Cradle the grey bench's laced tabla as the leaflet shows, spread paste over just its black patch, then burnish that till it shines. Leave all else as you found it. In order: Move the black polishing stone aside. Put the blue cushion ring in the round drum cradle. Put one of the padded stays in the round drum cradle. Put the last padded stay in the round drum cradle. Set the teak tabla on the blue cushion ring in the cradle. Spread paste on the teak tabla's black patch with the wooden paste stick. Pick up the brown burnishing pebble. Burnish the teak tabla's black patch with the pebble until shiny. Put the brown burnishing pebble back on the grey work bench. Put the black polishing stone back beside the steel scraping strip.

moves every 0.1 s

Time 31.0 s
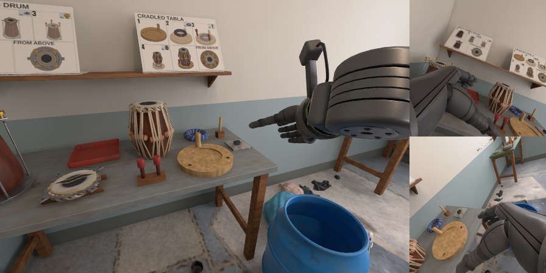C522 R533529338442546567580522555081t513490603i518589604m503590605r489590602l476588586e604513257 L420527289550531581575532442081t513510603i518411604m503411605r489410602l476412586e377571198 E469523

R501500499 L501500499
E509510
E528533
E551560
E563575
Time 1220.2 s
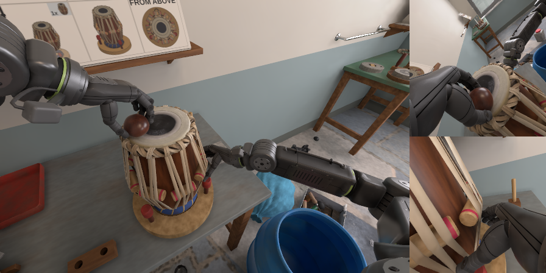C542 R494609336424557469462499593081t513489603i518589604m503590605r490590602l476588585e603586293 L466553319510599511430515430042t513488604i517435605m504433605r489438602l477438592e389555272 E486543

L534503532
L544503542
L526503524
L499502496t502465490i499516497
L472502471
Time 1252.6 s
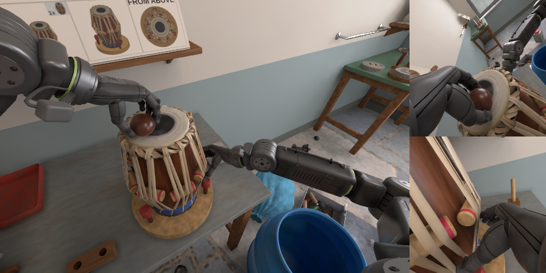C542 R494609336424557469462499592081t513489603i518589604m503590605r490590602l476588585e603586292 L467553317510599510430514430041t512488604i517436605m503433605r489437602l477439591e390555273 E486543

L505502505
L524503523
L529503528
L510503508
L487502485
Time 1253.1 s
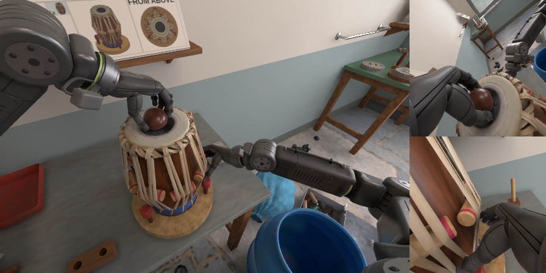C542 R494609336424557469462500593081t513489603i518589604m503590605r490590602l476588585e602586292 L473553323510599509430513430041t512488604i517436605m503433605r489437602l477439591e395554278 E486543

L474502473
L477502476
L498503497
L517503517
L521503521
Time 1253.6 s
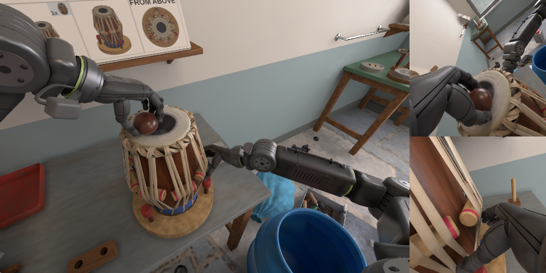C542 R494609336424557469462499593081t513489603i518590604m503590605r490590602l476588585e603586293 L470553320510599510430514430041t512489604i517436605m503433605r489438602l477439591e392555275 E486543

L512503511
L492502491
L478503477
L482503481t503467491m500512497r501505499
L497503496
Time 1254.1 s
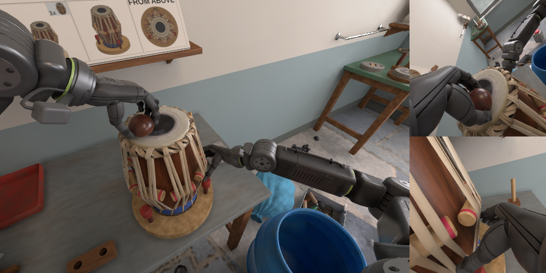C542 R494609336424557469462499592081t513489603i518589604m503590605r490590602l476588585e603586293 L468553317510599510430514430041t512488604i517436605m503433605r489437602l477439591e390555273 E486543

L516502516
L527502526
L515503513
L494503492
L476503475
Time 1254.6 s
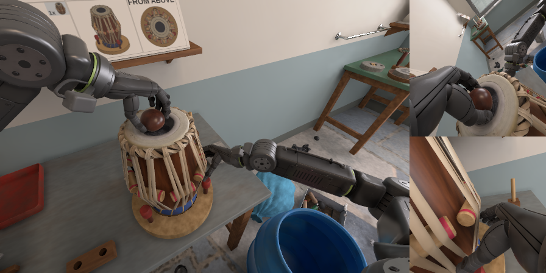C542 R494609336424557469462500593081t513489603i518589604m503590605r490590602l476588585e602586292 L472553321510599510430514430041t513488604i517436605m503433605r489438602l477439591e394554277 E486543

L471503471
L489503489
L512502512
L525502524t500467491i500518496r501504500
L524503522
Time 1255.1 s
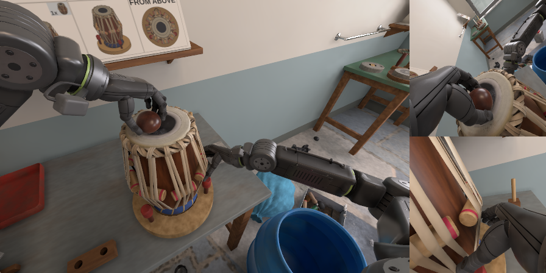C542 R494609336424557469462500593081t513489603i518590604m503590605r490590602l476588585e603586293 L472553322510599509430514430041t514489605i518436605m503433605r489438602l477439591e393554276 E486543

L506503504
L491503489
L487503486
L490503490
L495503495
